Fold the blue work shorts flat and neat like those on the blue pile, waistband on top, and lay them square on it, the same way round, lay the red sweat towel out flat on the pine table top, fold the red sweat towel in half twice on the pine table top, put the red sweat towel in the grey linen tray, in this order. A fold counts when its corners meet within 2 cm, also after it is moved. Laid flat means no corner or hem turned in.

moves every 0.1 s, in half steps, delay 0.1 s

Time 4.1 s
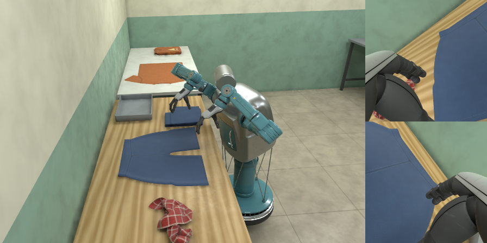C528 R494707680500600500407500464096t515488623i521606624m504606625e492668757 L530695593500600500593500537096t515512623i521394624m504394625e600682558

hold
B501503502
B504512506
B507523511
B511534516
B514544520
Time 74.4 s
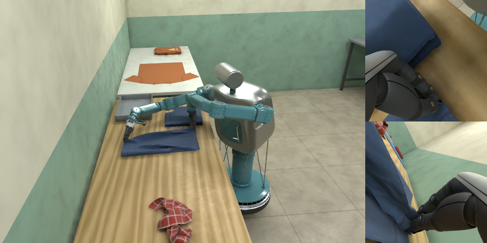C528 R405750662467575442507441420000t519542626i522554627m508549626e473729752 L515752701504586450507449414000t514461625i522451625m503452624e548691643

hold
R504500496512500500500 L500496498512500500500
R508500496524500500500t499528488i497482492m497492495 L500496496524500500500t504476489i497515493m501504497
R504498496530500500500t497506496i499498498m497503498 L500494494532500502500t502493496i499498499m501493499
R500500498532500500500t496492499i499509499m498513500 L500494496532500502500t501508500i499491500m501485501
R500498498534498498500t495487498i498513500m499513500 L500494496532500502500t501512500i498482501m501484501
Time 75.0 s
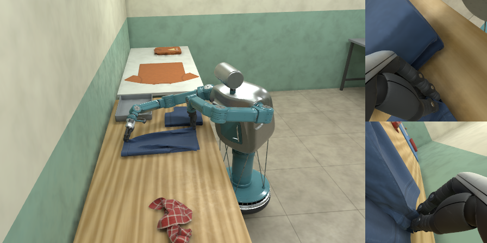C528 R406750662467585459507458409000t518541625i523556626m505553625e471722750 L515751701502595469507468405000t513461623i522447625m504445624e550696632

R500498498534498498500t496484498i497512498m498516500 L500494496532500502500t502514501i498484500m500488501
R504498496532498498500t498490499i498506499m499508500 L500494494532500502500t501508500i499491499m500495500
R508498496532498496500t499496500i499501499m500503500 L500496492532500502500t500502500i500499499m500499500
R508498494532500496500t500500501 L500498490532500502500i500501500
R508498490532500498500m500499500 L500500488532500502500
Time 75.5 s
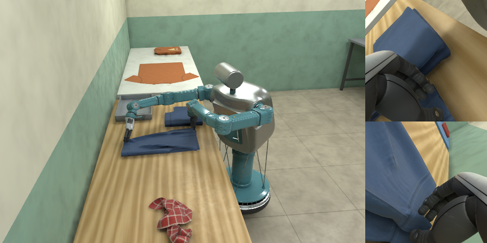C528 R407750663469594486508488401025t515527624i521567625m504566625e471712739 L515750700500600498508498400024t515473624i521434625m504434625e555707619

R508500490532500498500 L498502488530500502500e524546462
R508500494530500498500 L496506490528500502500e522544470
R510500500524500498500 L494506496524500502500
R508500504520500498500 L492504502520500500500
R504500514514502498500 L492502514514500500500
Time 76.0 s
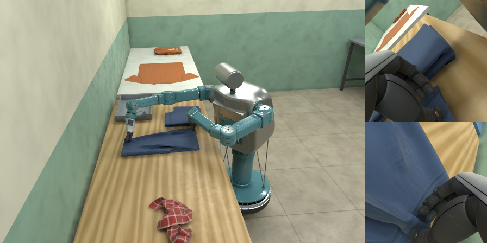C528 R409750663471595510508513401024t515527625i521566625m504566625e474706725 L514751700498597523507523403024t515472624i521434625m504434625e560719612

R500498522510502498500 L492500522510500502500
R498496528506500500500 L492500528508500502500
R498496528 L492500528510500500500
R498496530 L494498528510500500500
R498496530e492494538 L496494526508500500500
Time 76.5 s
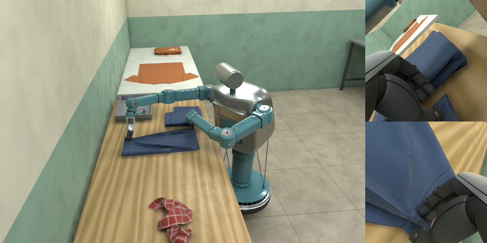C528 R409749670471595515507517402024t515527625i521566625m504566625e472705731 L512751707498595532507532406024t515472624i521434625m504434625e559724616

R500494528 L498492522e494492510
R500492524 L500488518e492480506
R498486520496500500500 L500482516498500500500e488466506
R498478516492500500500 L498476512492500500500e486454508
R498470514486500498500 L500468506486500500500e486436510
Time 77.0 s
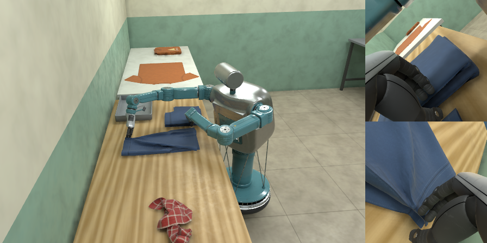C528 R408746676471595512507515401024t515527625i521566625m504566625e470704740 L511747712498595531507531405024t515472624i521434625m504434625e556717618

R500464510482500498500 L500462502482500498500e488422512
R500460504482500498500 L500456494478500498500e492418514
R500460500482500498500 L502456490476500498500e496418518
R500462496482500498500 L502462486478500498500e500422518
R500468496484500500500 L500470484482500500500
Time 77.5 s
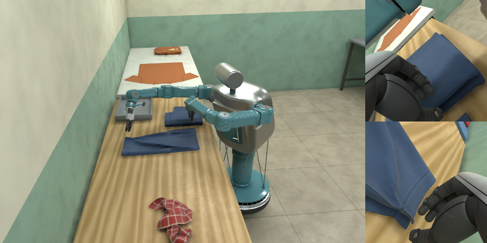C528 R409735676473596496507498400024t515527625i521566625m504566625e470703746 L512736709499599512508512401024t515472624i521434625m504434625e554696623

R500482496490500500500 L500482488488500500500
R500494498
hold
hold
R518502502502500496500t500497500i500503501m500503500 L500506498t500503500i500497500m500497500
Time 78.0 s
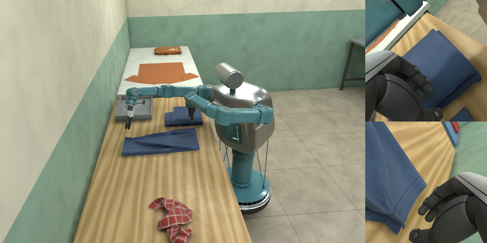C528 R408733676473596491507493401024t515527625i521566625m504566625e470703748 L512734707499600507508507401024t515472624i521434625m504434625e554692624

R540502507504502494500t500491500i500508501m500509500 L502512496t500508500i500492500m500492500
R554504511506504492500t500489500i500511500m500511500 L502516492498500500500
R564508511506506488500 L504518492496500500500
R572512511506508486500 L504520490496500500500
R576516511506508484500e505498542 L504522490496500498500
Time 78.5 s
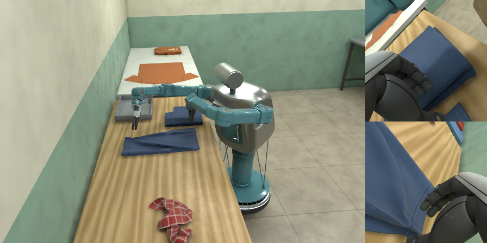C528 R424735678481598497502498400046t515517625i521578625m504577625e470704759 L513738706499600505508505400039t515480624i521426625m504426625e555693622

R576520511508506482500 L504522488496500498500
R574524509506506482500 L504522488496500500500
R568532507506508484500 L504522490496500500500
R560534507504508486500 L504518492
R550530507504506488500 L502514494498500500500
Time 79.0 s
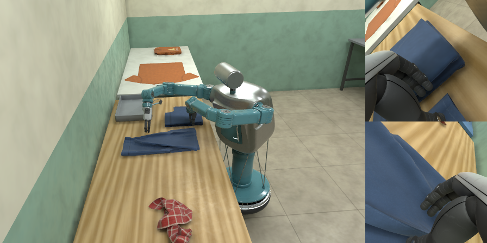C528 R443742681495600504495504400047t515516625i521578625m504577625e472705768 L514744703500600501508501400039t515480624i521426625m504426625e555695620

R540524505502504488500 L502512494498500500500
R522514502 L502508496498500500500
hold
hold
hold
hold
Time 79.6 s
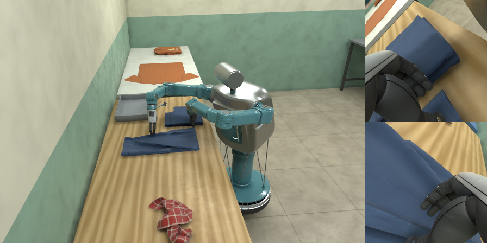C528 R449745681501600505494505400047t515516625i521578625m504577625e472707769 L514746702500600500508500400039t515480624i521426625m504426625e556696620

hold
R498500502
hold
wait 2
L480500494500502500500t500506500i500494500m500494500e496500508
L460500485
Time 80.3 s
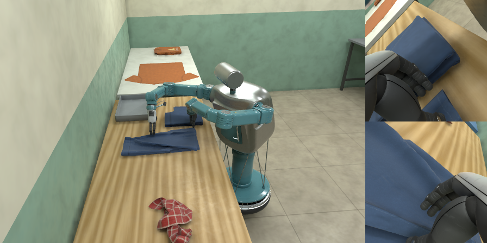C528 R449745682500600505494505400047t515516625i521578625m504577625e472707770 L513745701500600500507500400042t515481624i521425625m504425625e555696621

L442500479500502500500
L432500475500502500500m500498500
L428502473t500501500
L428500473498502502500
L438500475500504502500
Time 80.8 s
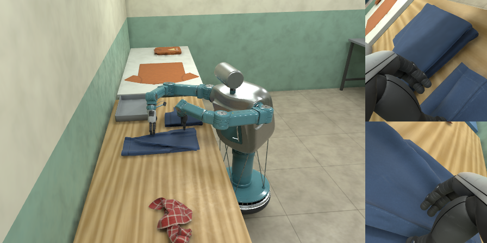C528 R449745682500600505494505400047t515516625i521578625m504577625e472707770 L495745695500600500505500400051t515486624i521420625m504420625e551701629

L452500481
L474500490
Le498492506
hold
hold
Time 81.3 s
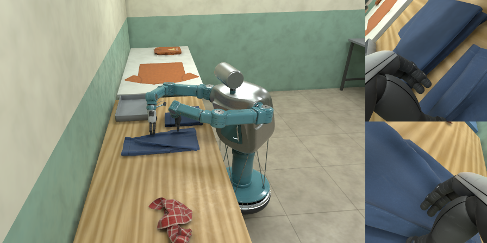C528 R449745682500600505494505400047t515516625i521578625m504577625e472707770 L489745692500600500504500400051t515486624i521420625m504420625e549701635

R500502500 L506504496t500497500i500503500m500503500
R500506500 L514506490500502500500t500495500i500505500m500505500
R500508498 L520508486
R500510498 L522508488500504500500t500496500i500505500m500505500
R500512498 L520510488t500496500i500504500m500505500
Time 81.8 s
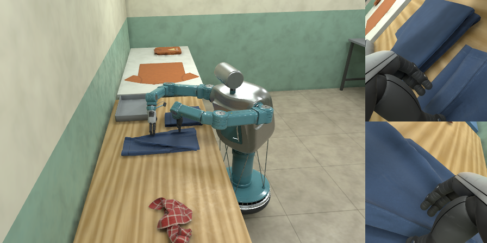C528 R449747681500600505494505400047t515516625i521578625m504577625e472707769 L492747690500600500502500400041t515482624i521425625m504425625e550702629

R500512498 L516514490500502500500t500496500i500504500
R500512498 L512514494500504498500t500496500m500503500
R500512498 L506514496t501495499i500504499
R502512500 L502514500500502500500t500499500i500501500
R502512500 L502514500t500496500i500503500m500501500
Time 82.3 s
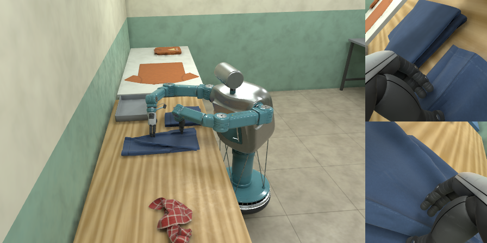C528 R449750681501600505494505400047t515516625i521578625m504577625e472709769 L495751688500600500500500400031t515476624i521431625m504430625e552704626

R500510500 L502512500500502500500t501491498i500506499m500503499
R498508500 L500510500t500501500i500499500m500499500
L500506500
Lm500498501
hold
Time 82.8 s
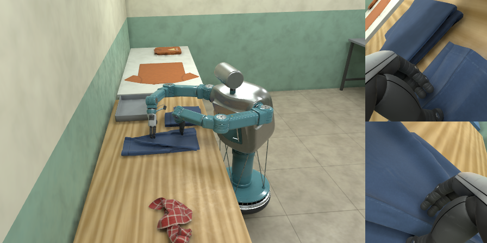C528 R449752681500600505494505400047t515516625i521578625m504577625e472709770 L495753688500600500499500400031t515476624i521430625m504429625e551706626

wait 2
Rt500507500i500495500m500495500 Lt500496501i500503501m500505500
hold
Rm500495500 Lt500495500i500505500m500506500
R500500502498500500500t500505500i500496500m500495500 Lt500494500i500507500m500506500
Rt500505500i500496500m500495500 L500500502t500494500i500507500m500506500
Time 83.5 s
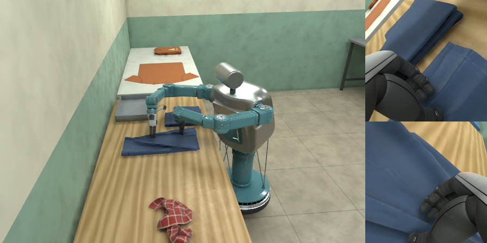C528 R449752681500600504494504400034t515523625i521573625m504571625e472709770 L495753688500600500499500400021t515471625i521435626m504436626e551706626

R500500502498500500500i500496500m500495500 Li500506500m500506500
R500500500498500500500t500505500i500496500m500495500 Lt500495500i500507500m500506500
R500502500498500500500t500505500i500496500m500495500 Lt500494500i500507500m500506500
R500502502498500500500t500505500i500496500m500495500 Lt500494499i500507499m500506499
Rt500505500i500496500m500495500 Lt500494499i500508499m500506499
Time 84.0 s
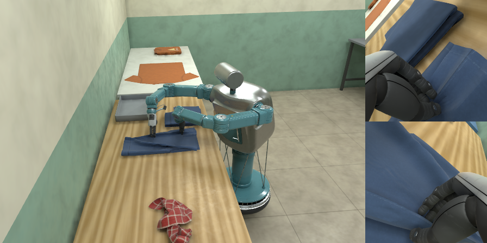C528 R449752681500600502494502400019t515531625i521566625m504564625e473710771 L495753688500600500499500400003t515463625i521445626m504445626e551706626

R500500502498500500500t500505500i500496500m500495500 Lt500494500i500507499m500506500
Rt500505500i500496500m500495500 Li500506499
R500500500498500500500t500505500i500496500m500495500 L500500502t500493500i500506498m500505500
R500500500t500505500i500496500m500494500 Lt500492498i500507498m500502499
R500500502498500500500t500505500i500495500m500494500 Lt502480492i498514494m500506496
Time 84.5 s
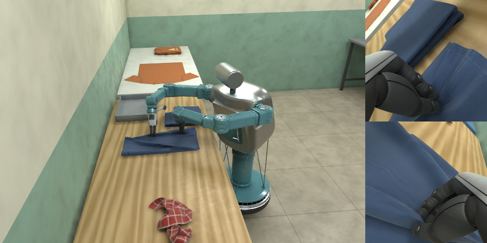C528 R449752682500600501494501400006t515538625i521560625m504556626e473710772 L495753689500600500499500400000t515461626i522448626m504451626e551706627

Rt500506499i500495500m500494499 Lt503469486i497521490m501510494
Rt500507499i500495500m500494499 Lt504466483i497523488m501511494
Ri500495500m500494499
Rt500504500i500494500m500494499 Li497523489
Rt500501499i500493499m500496499
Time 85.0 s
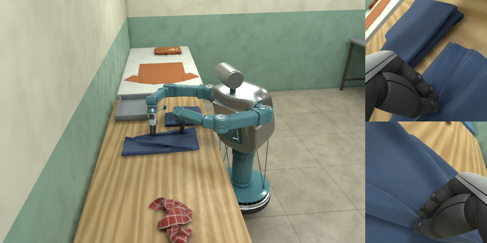C528 R449752682500600500494500400000t515540626i521555627m504551627e473710772 L495753688500600500499500400000t515461625i522450626m506451626e551706627

Ri500492498m501498499
Rt501515495i499490496m501493497
Rt502527490i498485493m501490495
Rt504536484i498480490m501487493
Rt504535484
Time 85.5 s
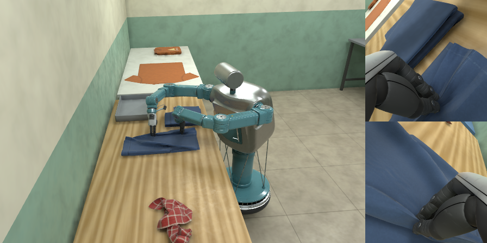C528 R449752682500600500494500400000t514540625i518553626m504550627e473710772 L495753689500600500499500400000t515461625i522451625m506451626e551706627

hold
hold
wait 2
R500498504496500500500 L500498502
R500496506494502500500 L500494506
R500494508492502502500 L500492512
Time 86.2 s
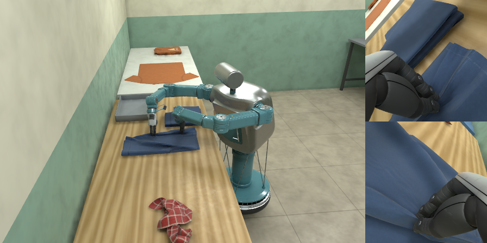C528 R449752682500600498494498400000t516541625i521552626m504550626e474710774 L495752689500600500499500400000t515461625i522451625m506451626e551705627

R500492508492500502500 L500490514
R498492512490500500500 L500490516502500500500e498490508
R498494512488502500500 L500492516
R498496512488502502500 L500496518502500500500
R498496512488502502500 L500498522
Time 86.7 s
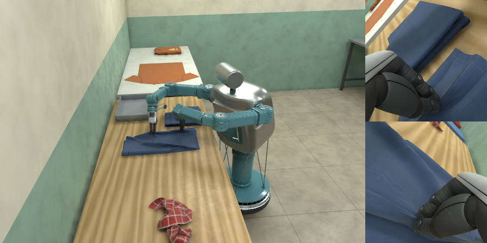C528 R448750684499599489492489401000t516541625i521552626m504550626e476711780 L495750693500600501499501400000t515461625i522451625m506451626e550704629

R498500512486502500500 L500500522502500500500
R500500510486502500500 L502502522
R498502510486502502500 L502504524
R498502510488500502500 L502504524502500500500
R498502508490500502500 L502506522
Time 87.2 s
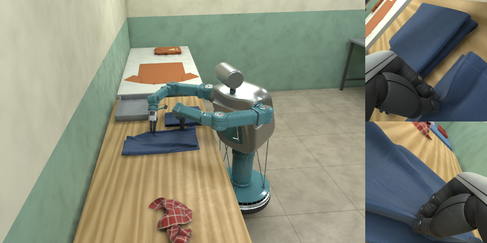C528 R448750687498597477491477403000t516541625i521552626m504549626e479712787 L495751699500600502499502400000t515461625i522451625m506451626e549705633

R498502506490502500500 L502506518
R498502506492502500500 L502506516
R496502506492502502500 L502506514
R498502502 L500504508
L500502504
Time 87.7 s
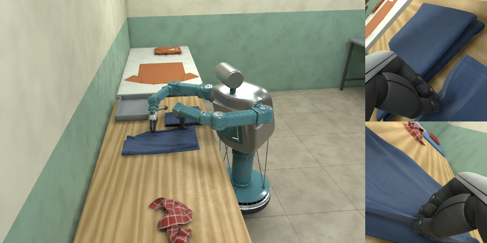C528 R448751688497595469490469405000t516541625i521552626m504549626e481712790 L495752703500600503499503400000t515461625i522451625m506452625e548706635

hold
hold
R496500502494500500500
R492500502488500500500 L500502498
R490502504486500502500
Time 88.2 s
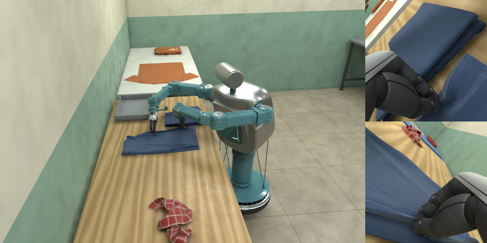C528 R447751688497594465491465407000t516541625i521552626m504549626e482713791 L495752703500600503499503400000t515461625i522451625m506452625e548706635

R490502504488500502500 L502502498
R494500502492500502500
hold
hold
R496498498t503532484m501488493 L502500500t504467484i497520490m499509494
R496496498t501517492i499493496m500501497 Lt502482492i499506497m498498498
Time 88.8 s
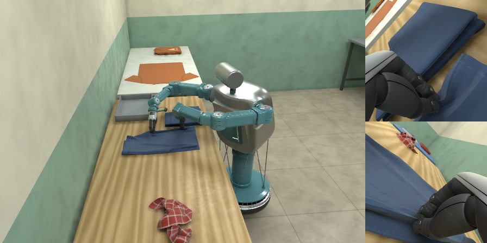C528 R447751689496591460491459409000t516541625i521552626m504549626e483713792 L495752703500600503499503400000t515461625i522451625m506452625e548706635

Rt499486500i500519501m500524500 Lt501512500i500480502m497475502
R496494500t500468500i500536500m500537501 L502498500t501528500i500460501m499461501
R496494500t500465501m500536500 L500496500t502538500i500460500m498464500
R500494500t500472499i500523498m500521498 L498494498t500529499i499477498m499480498
R500490502502500500500t500487498m500508498 L500490500t500514499i499492498m499489499
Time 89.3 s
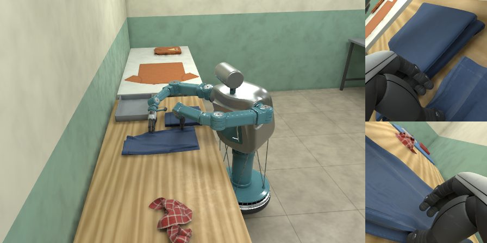C528 R446750688496591459491459409060t515511626i521585626m504587626e483713792 L495752703500600503499503400060t516489625i522413627m505415626e548705635

R500486506504500500500i500504500 L500486500m500493499
R500478510508502498500t500498500 L500478498500496500500m500497500
R500472512512504498500 L500468496500492500500m500501500e504474490
R502462516516510498500i500499500 L502458490500484500500e508464478
R504456518518516496500e502476504 L502452484500478500500e514460470
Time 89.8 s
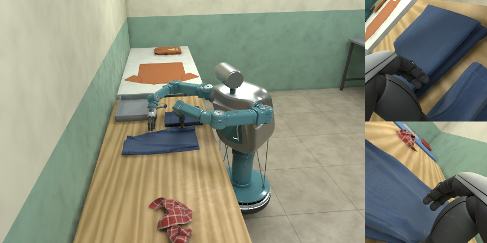C528 R446744691496594466489466407074t515502625i521591626m504591625e483711792 L495746703500600503503503400074t516498625i521409625m504408625e549700633

R506452522518522496500 L504446478498474500500
R508450524518526496500 L504446474496470500500
R508454526518530494500 L504450468496468498500
R508458524518532494500 L504454462496468498500
R510464522518532492500 L505460460498468500500
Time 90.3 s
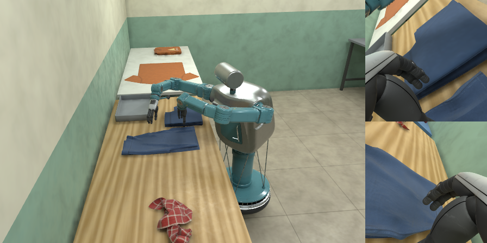C528 R447731698494599484465483408073t515502625i521590626m504591625e483705793 L496732695500600500530500405073t516498625i521409625m504409625e555688624

R510468520516532490500 L505468460500468500500e530458468
R508474516516528490500 L504476462500470500500
R506482512514522492500 L502482468500474500500
R504490506510514494500 L500490480500486500500
hold
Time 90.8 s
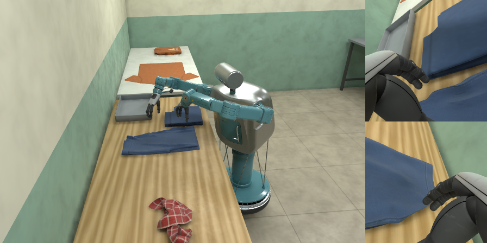C528 R450724703499600499442499418073t515502625i521590626m504591625e481703789 L497724686500600500554500416073t516498625i521409625m504409625e563680617

hold
L500502500500500500500
hold
L500500500
hold
B499502497
B496509488
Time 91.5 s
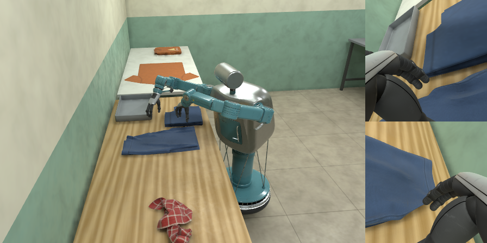C528 R450724704500600500441500419073t515502625i521590626m504591625e481703789 L497724685500600500555500416073t516498625i521409625m504409625e562680617

B492518474
B487528461
B484536451
B482542442
B480547434
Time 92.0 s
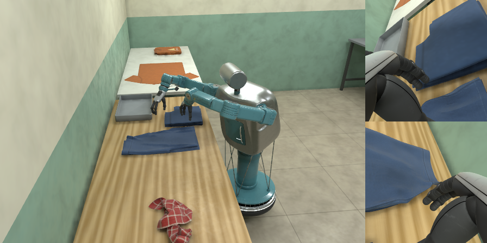C528 R462724718500600500431500428073t515502625i521590626m504591625e509703800 L507724694500600500543500410073t516498625i521409625m504409625e561680617

B478551429
B478553428
B479552429
B480549431
R498502500500500500500 B481545437
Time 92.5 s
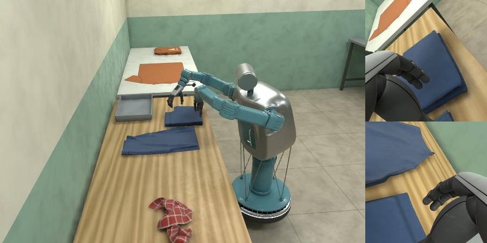C528 R492724742500600500414500449073t515502625i521590626m504591625e560703808 L528724706500600500516500401073t516498625i521409625m504409625e560680618

B483539445
B486532455
B490524466
B493515479
B497505492
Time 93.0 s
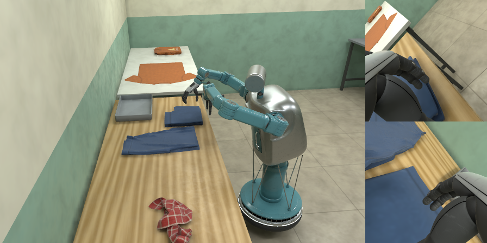C528 R515724753500600500406500466073t515502625i521590626m504591625e589703806 L544724711500600500498500400073t516498625i521409625m504409625e559680618

R500500502
hold
hold
hold
hold
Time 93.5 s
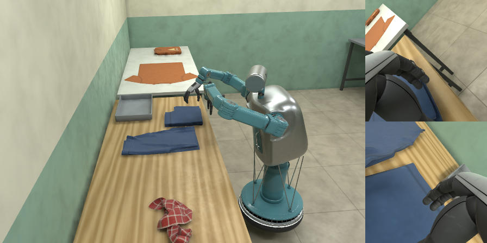C528 R515724754500600500406500466073t515502625i521590626m504591625e589703807 L544724712500600500498500400073t516498625i521409625m504409625e559680618

hold
R496500492t500494500i500507500m500507500 L494500484500494500500t500506500i500494500m500494500
R490500486500502500500t500488499i500509500m500512500 L488500468500488500500t500511500i500488500m500488500
R486500480t500487498i500513498m500514500 L483500458500484500500t500513498m500486500
R484500478500502500500 L481500454500484500500i500494499
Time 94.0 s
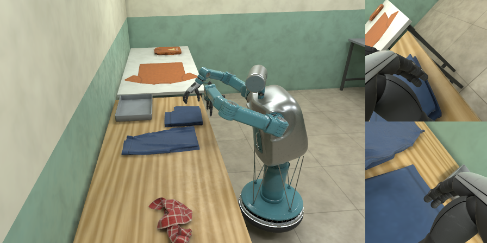C528 R514724751500600500406500467094t515492624i521600625m504602625e586702805 L542724706500600500505500400095t515508624i521398625m504398625e560679613

R482500476500502500500i500506499 L479500450500482500500i500497499
R480500474500504500500t500498500 L475500446500478500500i500497499e515484454
R478502472500504500500 L473500442500476500500t500501500
R476500468500504500500 L471500440500474500500
R474502466500504500500 L467500438500472500500
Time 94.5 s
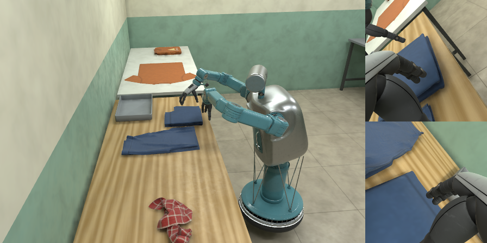C528 R508724744500600500405500470096t515488623i521606624m504606625e578701800 L535724691499600500526501403096t515512623i521394624m504394625e564676599

R474500464500504500500 L465502436498472498500
R473500462500504500500 L463500436498470498500e520488462
R471500458500504502500 L459500435500468500500e522486464
R471502458500504502500 L455502437500468500500e520492464
R471500456500506500500 L455502439500468500500e516494472
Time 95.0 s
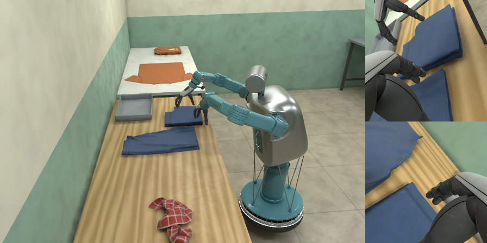C528 R500725733500600500404500474096t515488623i521606624m504606625e568700792 L524725674500600500553500415096t515512623i521394624m504394625e569674588

R469502456500506500500 L453502443500466500500e516490480
R467504454500506500500 L451502445498464500500e514488488
R467502454500506502500 L449502449498464500500
R467500454500506502500 L449500455500464502500
R467504454500506500500 L447506457500464502500
